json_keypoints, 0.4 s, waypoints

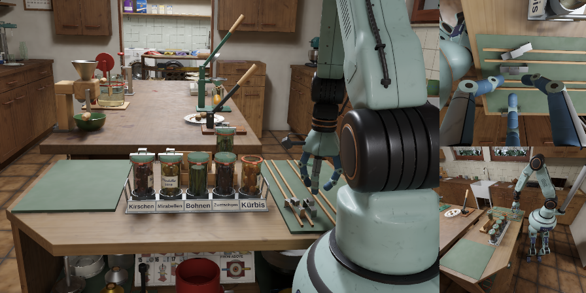R -203 -334 90, -1 -1 -100, -75 -66 1, 36, tips 0 -26 146, 22 13 147, -23 13 147. Base. Camera 407 341 465, -42 -86 -30, -90 43 3
{"arm": {"points": [-202.4, -333.2, 210.2, -182.2, -315.9, 89.9, -224.1, -352.3, 90.5], "thumb": [0.0, -25.5, 146.2], "index": [22.2, 13.2, 146.5], "middle": [-22.6, 12.9, 146.8]}, "base": [0.0, 0.0, 0.000]}

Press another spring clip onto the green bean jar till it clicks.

{"arm": {"points": [-202.9, -335.7, 175.1, -183.0, -318.6, 54.8, -224.4, -354.7, 55.4], "thumb": [0.0, -25.6, 146.2], "index": [22.2, 13.3, 146.5], "middle": [-22.1, 13.3, 146.7]}, "base": [-0.3, -0.1, 0.000]}
